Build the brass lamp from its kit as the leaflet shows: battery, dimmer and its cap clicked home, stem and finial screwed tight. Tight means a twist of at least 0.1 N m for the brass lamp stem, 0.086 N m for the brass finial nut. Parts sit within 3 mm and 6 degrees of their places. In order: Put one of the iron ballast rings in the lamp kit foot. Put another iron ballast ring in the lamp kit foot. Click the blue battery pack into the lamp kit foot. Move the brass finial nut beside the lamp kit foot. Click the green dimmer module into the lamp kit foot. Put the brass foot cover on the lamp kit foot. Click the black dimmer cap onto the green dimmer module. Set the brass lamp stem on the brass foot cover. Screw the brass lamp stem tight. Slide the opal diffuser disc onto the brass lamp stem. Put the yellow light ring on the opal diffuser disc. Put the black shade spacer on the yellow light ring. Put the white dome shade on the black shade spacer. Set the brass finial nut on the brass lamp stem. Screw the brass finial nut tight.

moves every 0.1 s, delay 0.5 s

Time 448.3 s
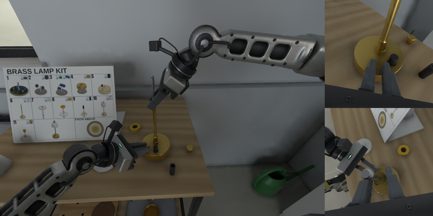C536 R492559335443582506510500600025e593521313 L487602329567551555563500423012e410587241 E476536

R500501500500500500504
hold
R500501500500501500500
R500501501500508500500
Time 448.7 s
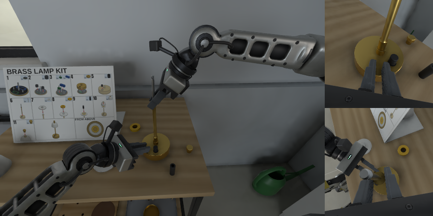C536 R492559336443582506510500599021e593521313 L487602329567551555563500423012e410587241 E476536

R500501502499517500500
R500501502499521500500
R500501502500522499500e497490500
R500501502500522499500
R500501502500522500500
R501501502499522500500
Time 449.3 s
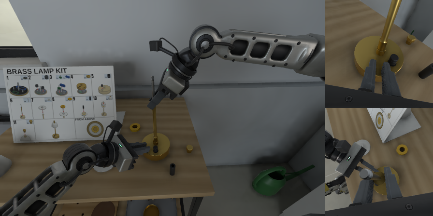C536 R492559336444582512521500598021e593521313 L487602329567551555563500422012e410587241 E476536

R501501502499523500500
R501501502500523500500
R501501501500521500500e485488505
R500501501500513500500
